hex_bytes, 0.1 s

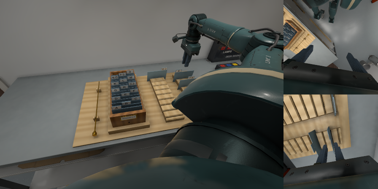R 249 356 621, 0 100 1, -19 -1 98, 22. L -319 -15 -8, 0 100 0, -69 0 -72, 110. Base. Head -46 44. Camera 497, 0 70 72, 100 0 0

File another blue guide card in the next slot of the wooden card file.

7FB7FF81B800800800CC9800800800800800800000800800800800800
